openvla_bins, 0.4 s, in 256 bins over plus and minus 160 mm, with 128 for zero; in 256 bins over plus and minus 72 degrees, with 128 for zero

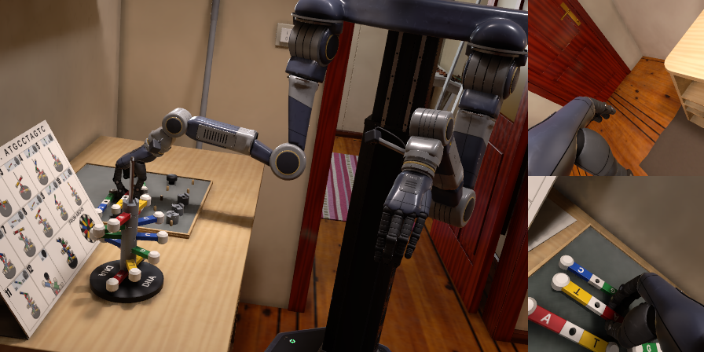R -360 43 1539, -12 93 35, -99 -15 6, 10, tips 15 34 124, 24 59 125, 5 59 125, -10 40 59, -21 40 53. L 232 127 1067, -12 93 35, 41 -28 87, 96, tips 15 12 123, 21 -106 124, 4 -106 125, -13 -107 122, -28 -104 102. Base. Camera 1417, 12 -93 -35

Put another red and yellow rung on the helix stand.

141 77 75 129 122 126 0 127 128 128 128 128 128 128 128 128 128 128 127 128 129 127 128 128 128 128 128 128 255 128 128 128 128 128 128 128 128 128 128 128 128 128 128 128 128 128 128
